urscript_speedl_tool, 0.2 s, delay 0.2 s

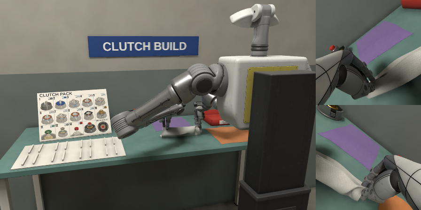R 252 497 1441, 0 100 0, -23 0 97, 0, tips 17 43 135, 26 58 135, 7 59 135, -11 47 60. L 50 497 1393, 0 100 0, 23 0 -97, 1, tips 17 -43 134, 25 -60 135, 7 -61 135, -11 -46 60. Base. Camera 564, 0 25 97, 100 0 0

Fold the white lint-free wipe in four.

speedl(in_tool([-0.001, -0.052, 0.044, 0.00, 0.00, 0.00]), a=5) # right
rq_move(255) # right
set_thumb([0.000, 0.000, 0.000]) # right
set_index([0.000, 0.000, 0.000]) # right
set_middle([0.000, 0.000, 0.000]) # right
set_ring([0.000, 0.000, 0.000]) # right
speedl(in_tool([0.001, 0.048, 0.044, 0.00, 0.00, 0.00]), a=5) # left
rq_move(254) # left
set_thumb([0.000, 0.000, 0.000]) # left
set_index([0.000, 0.000, 0.000]) # left
set_middle([0.000, 0.000, 0.000]) # left
set_ring([0.000, 0.000, 0.000]) # left
set_base([0.000, 0.000, 0.00])
